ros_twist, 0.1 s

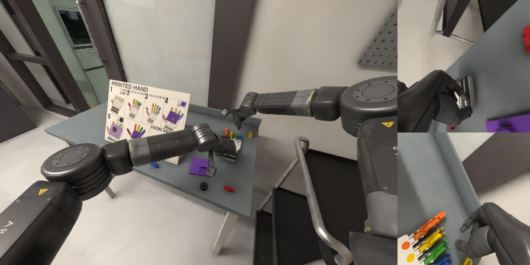R 664 -381 52, 2 -22 -97, 99 -10 4, 5, tips 15 32 124, 16 62 126, 6 43 73, -10 40 66, -21 39 60. L 508 -233 26, 48 -7 -87, 12 99 -1, 5, tips 15 -32 125, 15 -62 125, 6 -44 74, -10 -40 66, -21 -40 60. Base. Head -14 32. Camera 142 -23 471, 76 -20 -62, -24 -97 3

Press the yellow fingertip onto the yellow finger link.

right_twist: {linear: {x: -0.023, y: -0.052, z: 0.000}, angular: {x: 0.26, y: -0.11, z: -1.69}}
right_gripper: {position: 0.005}
right_thumb: {thumb_x: 0.000, thumb_y: 0.000, thumb_z: 0.000}
right_index: {index_x: 0.000, index_y: 0.000, index_z: 0.000}
right_middle: {middle_x: 0.000, middle_y: 0.000, middle_z: 0.000}
right_ring: {ring_x: 0.000, ring_y: 0.000, ring_z: 0.000}
right_little: {little_x: 0.000, little_y: 0.000, little_z: 0.000}
left_twist: {linear: {x: 0.000, y: 0.000, z: 0.000}, angular: {x: 0.00, y: 0.00, z: 0.00}}
left_gripper: {position: 0.006}
left_thumb: {thumb_x: 0.000, thumb_y: 0.000, thumb_z: 0.000}
left_index: {index_x: 0.000, index_y: 0.000, index_z: 0.000}
left_middle: {middle_x: 0.000, middle_y: 0.000, middle_z: 0.000}
left_ring: {ring_x: 0.000, ring_y: 0.000, ring_z: 0.000}
left_little: {little_x: 0.000, little_y: 0.000, little_z: 0.000}
cmd_vel: {linear: {x: 0.000, y: 0.000}, angular: {z: 0.00}}
head: {pan: 0.00, tilt: 0.00}
